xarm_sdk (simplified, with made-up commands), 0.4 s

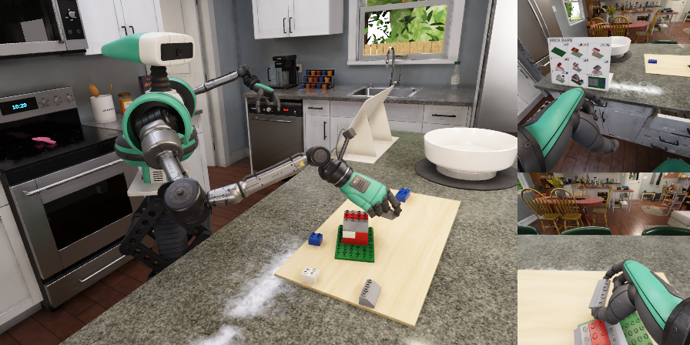R 593 -497 1035, 50 31 -81, 53 -85 0, 37, tips 14 11 124, 16 83 125, 7 45 63, -10 42 56, -22 42 51. L 434 340 1141, -6 -51 -86, -99 16 -2, 51, tips 15 -2 124, 15 -92 125, 6 -43 74, -10 -40 66, -21 -39 60. Base. Camera 212 -1261 1468, 9 93 -36, 99 -12 -7
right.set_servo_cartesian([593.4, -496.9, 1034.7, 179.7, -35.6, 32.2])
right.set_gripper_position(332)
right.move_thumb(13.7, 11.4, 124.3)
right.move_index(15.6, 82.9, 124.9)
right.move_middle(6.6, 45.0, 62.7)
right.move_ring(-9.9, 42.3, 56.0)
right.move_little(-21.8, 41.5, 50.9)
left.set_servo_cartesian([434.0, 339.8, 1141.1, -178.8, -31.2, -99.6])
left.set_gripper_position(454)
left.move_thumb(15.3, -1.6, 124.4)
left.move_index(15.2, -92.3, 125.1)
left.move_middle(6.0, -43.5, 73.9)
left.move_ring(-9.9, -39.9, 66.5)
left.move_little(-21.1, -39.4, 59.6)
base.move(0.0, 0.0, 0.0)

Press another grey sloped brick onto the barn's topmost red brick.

right.set_servo_cartesian([570.2, -469.8, 1040.4, 180.2, -35.6, 49.9])
right.set_gripper_position(198)
right.move_thumb(17.7, 55.5, 110.6)
right.move_index(20.8, 34.7, 108.6)
right.move_middle(6.6, 45.0, 62.8)
right.move_ring(-10.0, 42.6, 55.7)
right.move_little(-21.1, 40.7, 51.5)
left.set_servo_cartesian([434.0, 339.9, 1141.2, -178.8, -31.1, -99.6])
left.set_gripper_position(452)
left.move_thumb(15.2, -1.9, 124.4)
left.move_index(14.9, -91.4, 124.7)
left.move_middle(6.0, -43.9, 73.1)
left.move_ring(-9.9, -40.5, 67.1)
left.move_little(-20.9, -39.5, 59.6)
base.move(-0.1, 0.0, 0.0)
